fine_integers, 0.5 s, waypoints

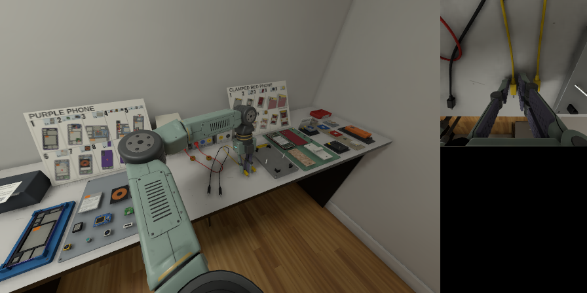R 709 -107 842, -18 -8 -98, 40 -92 0, 18. Base. Camera 243 0 1320, 80 0 -61, 1 -100 0
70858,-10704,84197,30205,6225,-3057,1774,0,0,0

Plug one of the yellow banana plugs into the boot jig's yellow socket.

70857,-10684,84144,30214,6233,-3091,0,0,-1,0
